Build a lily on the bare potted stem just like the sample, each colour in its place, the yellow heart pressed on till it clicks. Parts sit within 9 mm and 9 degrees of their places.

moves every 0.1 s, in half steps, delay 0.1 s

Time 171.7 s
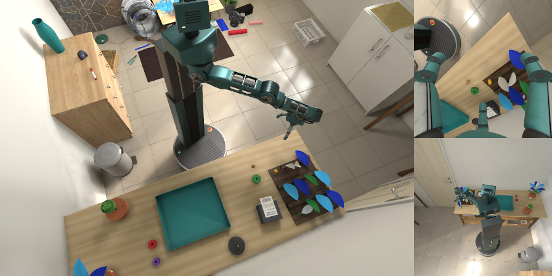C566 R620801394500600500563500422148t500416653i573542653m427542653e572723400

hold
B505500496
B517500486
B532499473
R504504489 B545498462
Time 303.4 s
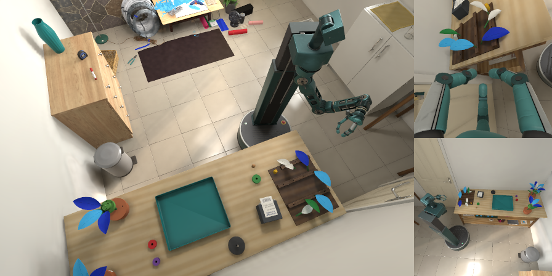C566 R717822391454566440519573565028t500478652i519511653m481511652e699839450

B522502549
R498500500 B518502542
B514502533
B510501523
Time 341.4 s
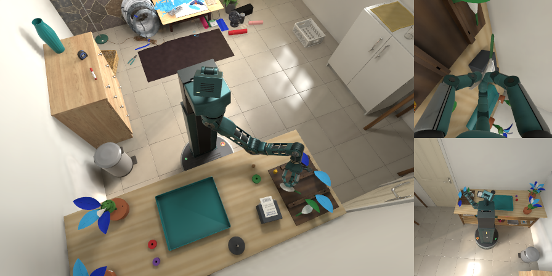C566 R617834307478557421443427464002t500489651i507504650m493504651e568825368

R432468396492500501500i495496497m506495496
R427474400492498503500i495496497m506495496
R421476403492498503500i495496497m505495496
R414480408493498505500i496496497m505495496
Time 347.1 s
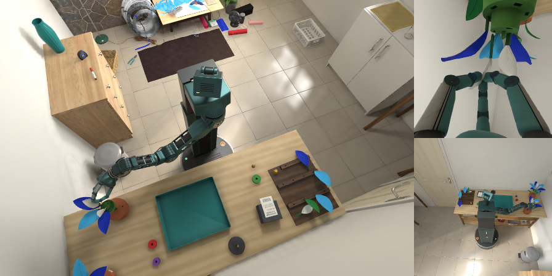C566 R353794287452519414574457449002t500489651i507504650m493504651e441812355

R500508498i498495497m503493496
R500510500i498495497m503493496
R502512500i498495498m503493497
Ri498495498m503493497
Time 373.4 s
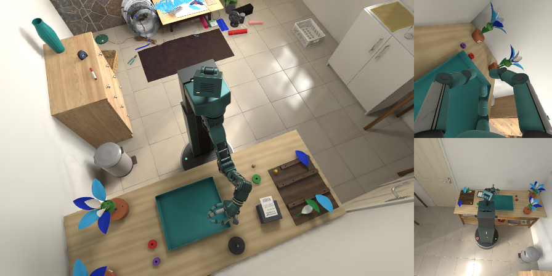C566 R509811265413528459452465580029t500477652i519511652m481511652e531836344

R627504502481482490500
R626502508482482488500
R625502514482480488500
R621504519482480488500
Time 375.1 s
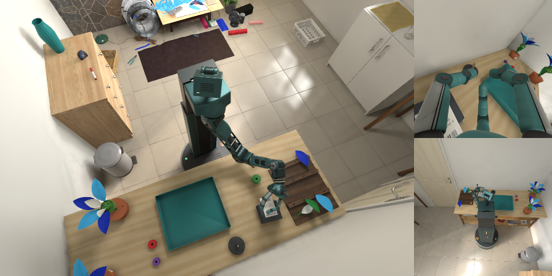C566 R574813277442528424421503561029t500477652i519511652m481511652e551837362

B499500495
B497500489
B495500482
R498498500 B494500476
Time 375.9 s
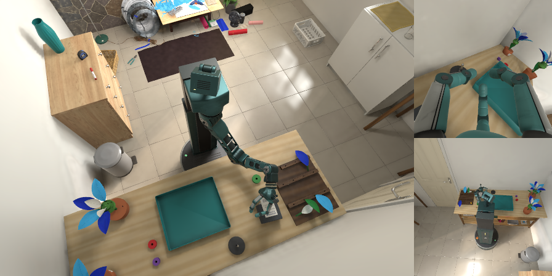C566 R555813272432528432430503571029t500477652i519511652m481511652e543837360

B488501450
B487501445
B485501442
B484501438
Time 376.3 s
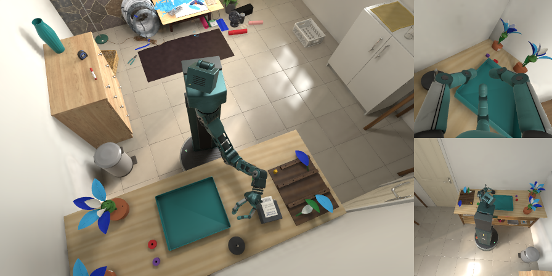C566 R529813270422528444442503581029t500477652i519511652m481511652e532837359

B483501433
R498498501 B483501429
B482501427
B481502424
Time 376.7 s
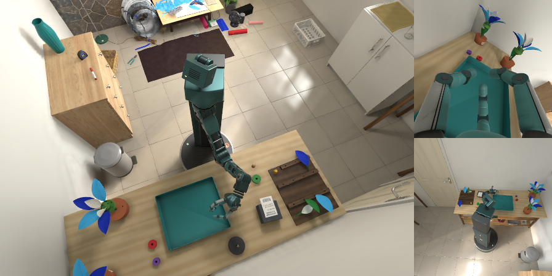C566 R497813274412528461460503592029t500477652i519511652m481511652e518837360

B480502420
B480502419
B479502418
R500500500 B479502416
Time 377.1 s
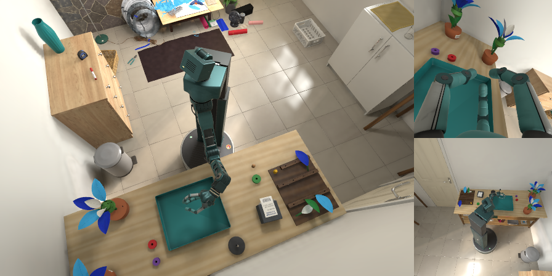C566 R461813287405528483484503599029t500477652i519511652m481511652e502837366

B479502415
B479502415
B478502414
B478502414
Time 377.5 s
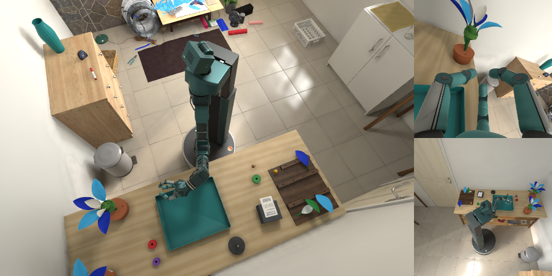C566 R427813310404528508510503600029t500477652i519511652m481511652e487837375

B479502414
B479502415
B480502417
B480502419
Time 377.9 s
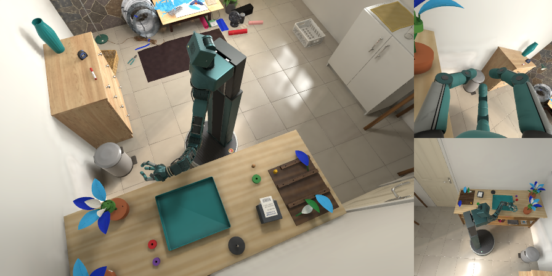C566 R401813341410528532535503594029t500477652i519511652m481511652e475837388

B480502421
B481502423
B482502426
B482502429
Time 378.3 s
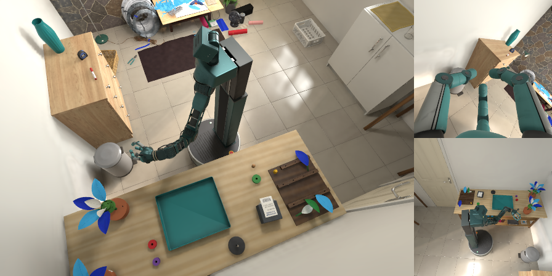C566 R384813374420528553556503583029t500477652i519511652m481511652e468837402

B483502433
B484502436
B486502440
B486502445
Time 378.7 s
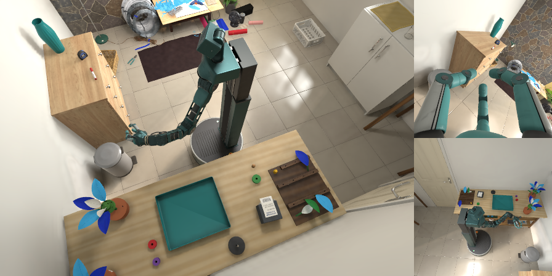C566 R377813403431528567571503571029t500477652i519511652m481511652e464837415

R500500498 B488502450
R501500498 B489502454
B490501459
B491501464
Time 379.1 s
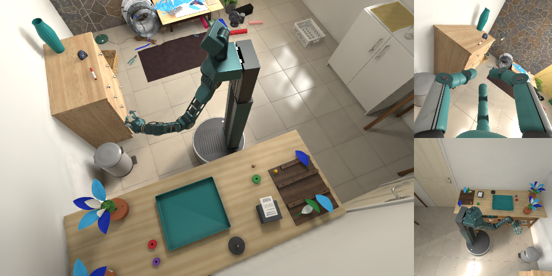C566 R375813425442528576580503560029t500477652i519511652m481511652e464837425

B493501470
B494501474
R499502498 B495501479
B497501485
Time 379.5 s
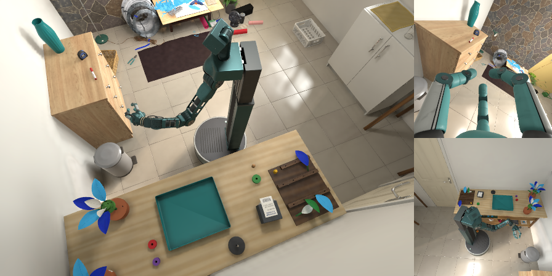C566 R376813437448528581584503554029t500477652i519511652m481511652e464837430

R501500497 B499501492
B499501497
B495501503
B488501511
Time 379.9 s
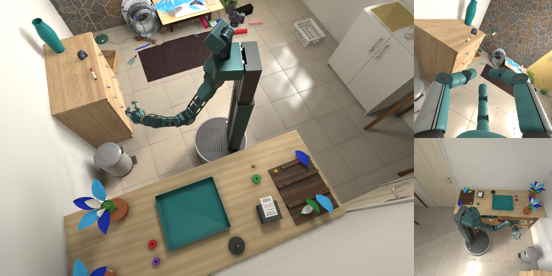C566 R376813439449528581585503553029t500477652i519511652m481511652e465837431

B479501523
R506496499 B471500535
R505496497 B465499547
B459498554
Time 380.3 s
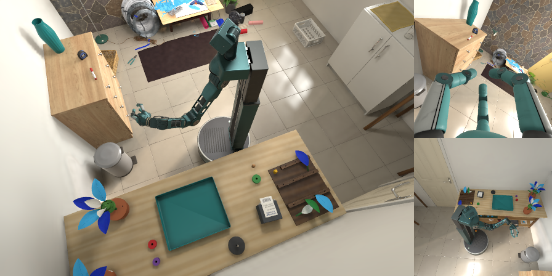C566 R389813430444528578582503558029t500477652i519511652m481511652e478837427

R501498497 B452497560
B446496564
B441496568
R504498501500498500500 B437495570
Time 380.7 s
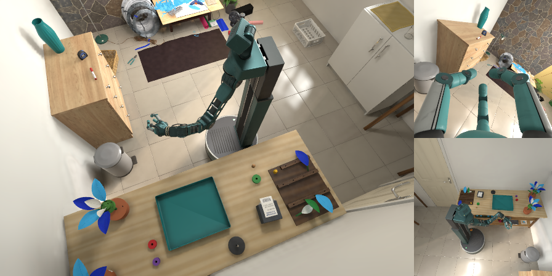C566 R419813409432528568571503570029t500477652i519511652m481511652e507837421

B434494573
B431493575
B428493575
B427493574
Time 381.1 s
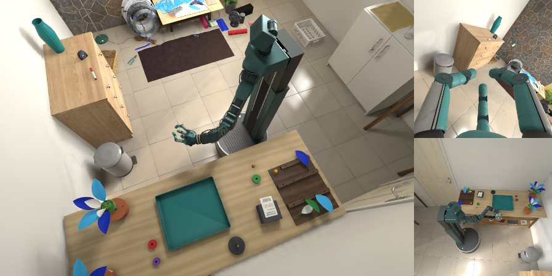C566 R462813390418528551554503584029t500477652i519511652m481511652e546837421

B427493572
B427493571
R498500502 B428493568
B431494565
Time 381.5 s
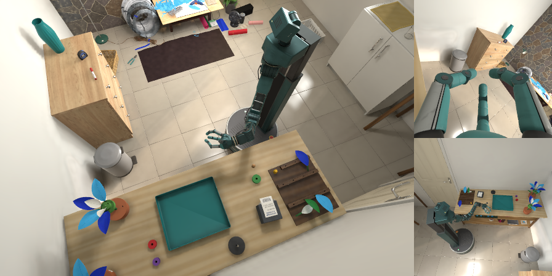C566 R512813381409528531533503594029t500477652i519511652m481511652e585837430

B434494561
B437495558
B442495554
B447496549
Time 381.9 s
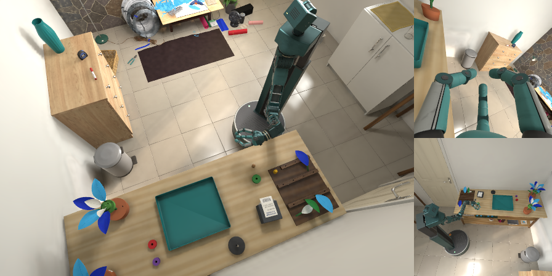C566 R554813383405528514515503599029t500477652i519511652m481511652e617837445

R496502500 B453496544
B459497536
B465498529
B472498520
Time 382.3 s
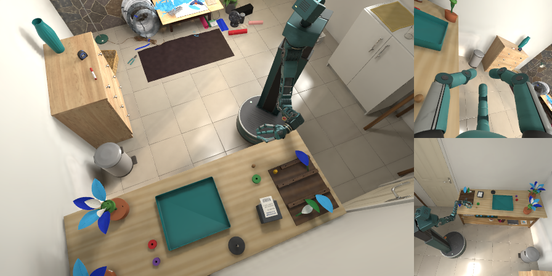C566 R583813389404528501502503600029t500477652i519511652m481511652e637837459

B480498514
R495502497500502500500 B487499506
R495502497 B495499501
B503499504
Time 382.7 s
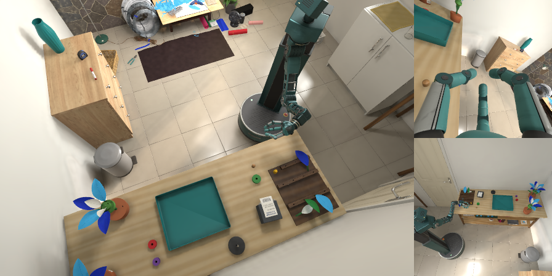C566 R590813393404527499500503600029t500477652i519511652m481511652e643837464

B510499516
B516499533
R502502497 B523500548
B529501561
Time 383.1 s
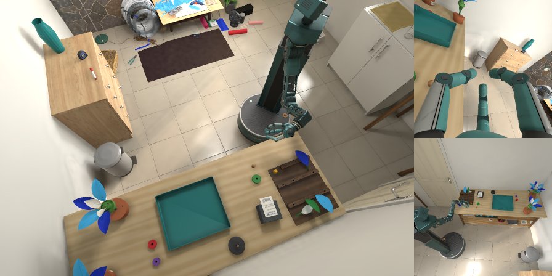C566 R595813384404528494494503600029t500477652i519511652m481511652e644837458

R502502497 B535502571
R502502497 B539503579
R503502497500498500500 B543504584
B546504588
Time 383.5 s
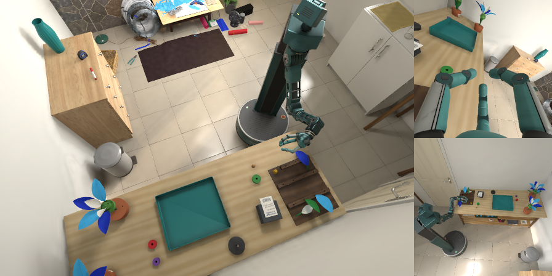C566 R619813362407528475474503597029t500477652i519511652m481511652e652837444

B547505589
B547505589
B547505586
B545505579
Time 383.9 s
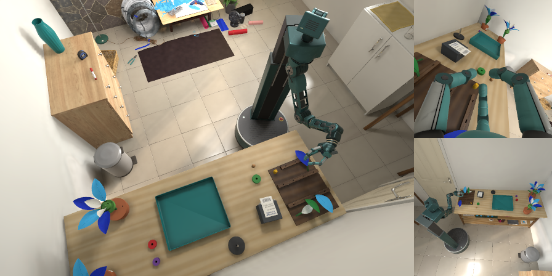C566 R654813341416528453451503587029t500477652i519511652m481511652e667837429

B542505574
B538504565
R499498503 B533504555
B527503544
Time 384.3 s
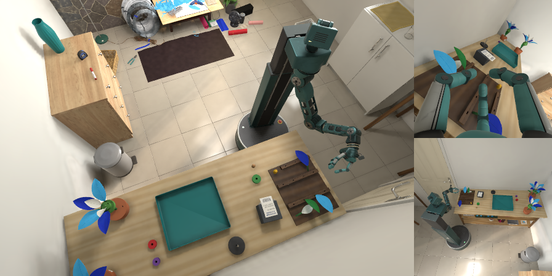C566 R687813330428528437435503576029t500477652i519511652m481511652e681837419

B520503531
R496498501 B513503519
B506502508
R494498502500502500500
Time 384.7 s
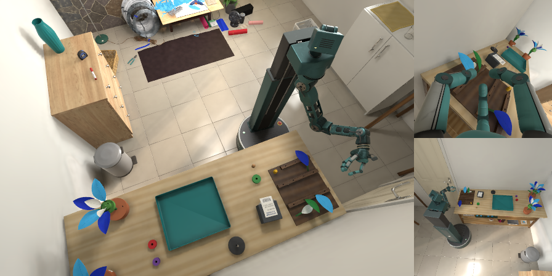C566 R698813328432528432430503571029t500477652i519511652m481511652e686837416

hold
hold
R502500499
hold
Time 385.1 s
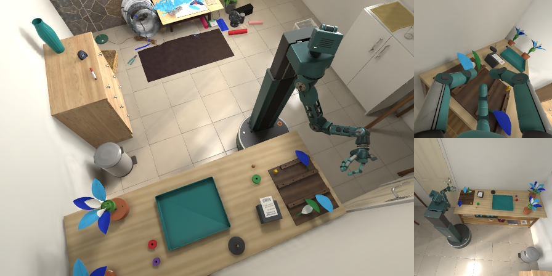C566 R697813328431528433431503572029t500477652i519511652m481511652e686837416

hold
hold
hold
hold
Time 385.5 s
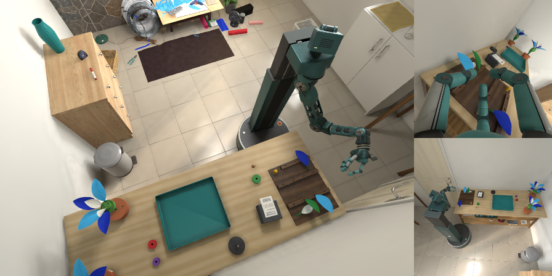C566 R697813328431528433431503572029t500477652i519511652m481511652e686837416

R501516481500502500500 B500500500
R500534463498504501500
R500550448498504501500
R498560440498502501500
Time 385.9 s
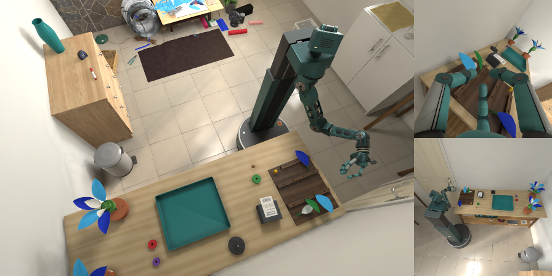C566 R698819321430527434432503574029t500477652i519511652m481511652e686836414

R496570439
R492576440
R489574445
R485564452501498498500
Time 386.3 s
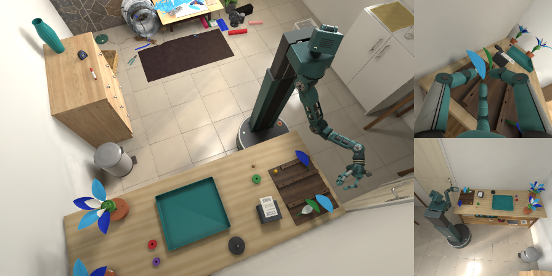C566 R696835308429526435433503574029t500477652i519511652m481511652e684834409

R479550460503498497500
R472538464
R471524469
R472512474500498500500
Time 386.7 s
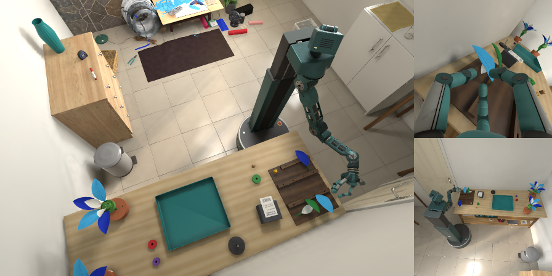C566 R690843300430528435433503574029t500477652i519511652m481511652e681833405

R484504486
hold
hold
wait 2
R489504491t500503500i498499500m502499500
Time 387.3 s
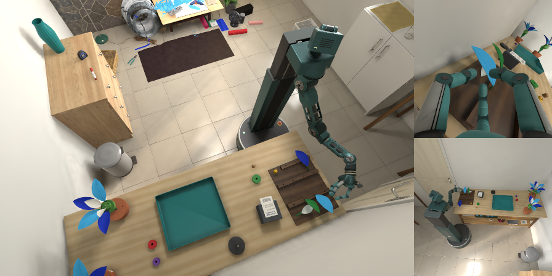C566 R689844299430528434432503573029t500477652i519511652m481511652e680833404

R480508479501498498500t500502499i498499499m502499499
R474508474t500506498i493496497m507496497
R475508476t500501500i500500501m500500501
R476510480t500503499i497498499m503498499
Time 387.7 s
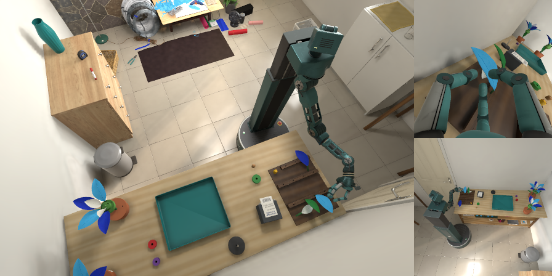C566 R684845294431529434431503573020t500481651i516509651m484509651e678832402

R483508484t500499501i502501502m498501502
R489506489t500501500i498499500m502499500
R492502492t500504499i495497498m505497498
Rt500499501i501500501m499500501
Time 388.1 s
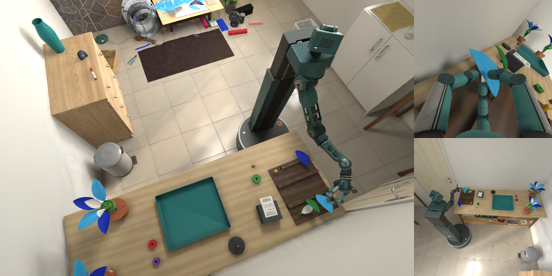C566 R681847291431529434431503573020t500482652i516509652m484509652e676831400

Ri502501501m498501501
Rt500497501
hold
Rt500503500i498499500m502499500
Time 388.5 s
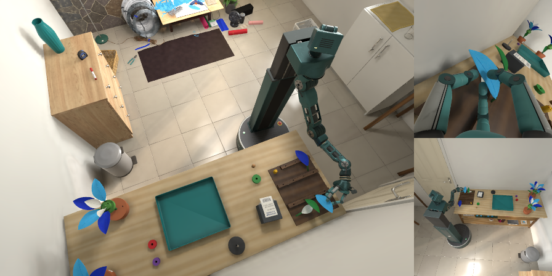C566 R681847291431529434431503573021t500481652i516509652m484509652e676831400

Rt500505500i496498500m504498500
Ri496497500
Rt500505500i496497500m504497500
Rt500505500i495497500m504497500
Rt500505500i495497500m504497500
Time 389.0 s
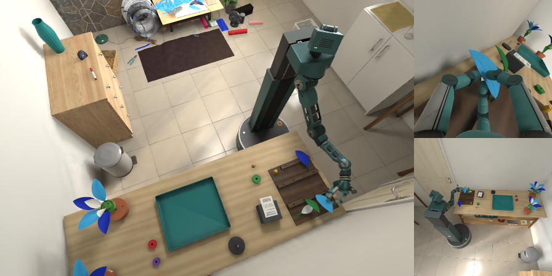C566 R681847291431529434431503573011t500487652i512507653m488507653e676831400

Rt500505500i499500500m505497500
Rt500500499m505497500
Rt500499499m506497499
Rt500503499i494496497m503498498
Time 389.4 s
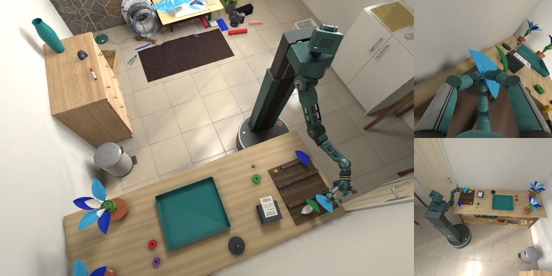C566 R681847291431529434431503573006t500489653i512507654m492505654e676831400

Rt500507498i490494495m507496495
Rt500510496i486492492m510494492
Ri486492492m511493492
R500492500t500508496m511494493
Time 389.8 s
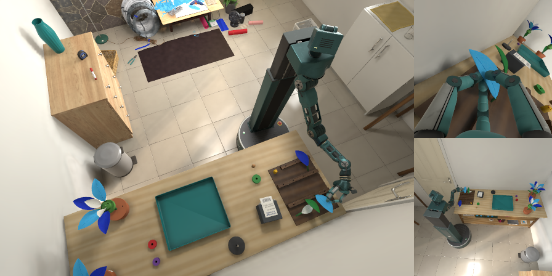C566 R681847291431529434431503573003t500492652i511506653m493504652e676831400

R500484500
R501474498
R501466498
R501464498
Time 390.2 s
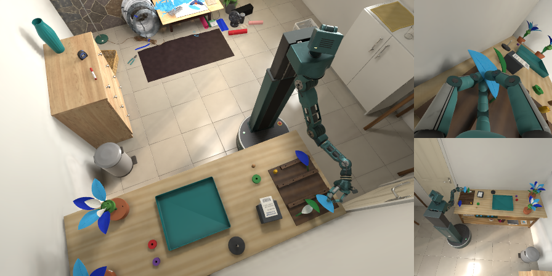C566 R681843291431529434431503573002t500492652i511506653m493504652e676830399

R499468498
R500480500
hold
R500500500
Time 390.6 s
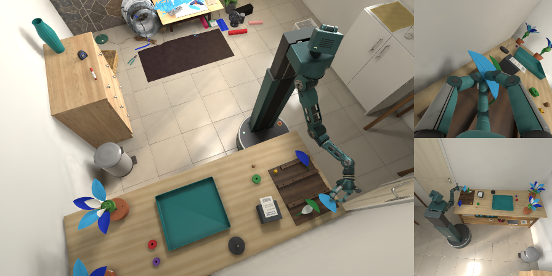C566 R681838291431529434431503573002t500492652i511506653m493504652e677830399

hold
R503498503
R519490518502498499500
R540480535504496499500
R558472553508492498500
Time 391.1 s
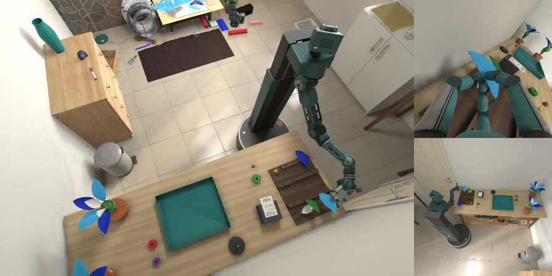C566 R684836293432530433431503572002t500492652i511506653m493504652e678831401

R570468566510488499500
R576468575512482499500
R577468579514480498500
R572470576516478498500
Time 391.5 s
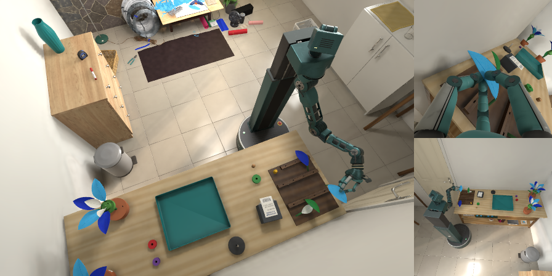C566 R699830307440536429423498564002t500492652i511506653m493504652e683834409

R566474569516478498500
R557476559514478496500
R549478549511480495500
R540482539509484495500
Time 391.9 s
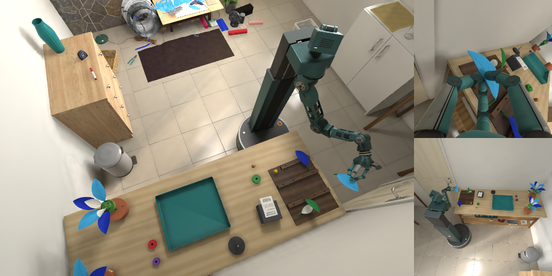C566 R713825321453545424413494550002t500492652i511506653m493504652e687835413

R529486530508488498500
R517492516506494498500
R505496505502498499500
hold
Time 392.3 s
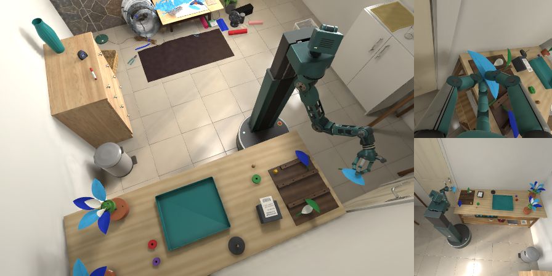C566 R719822327460549423410493543002t500492652i511506653m493504652e689834414

hold
hold
B498500495
B494500486
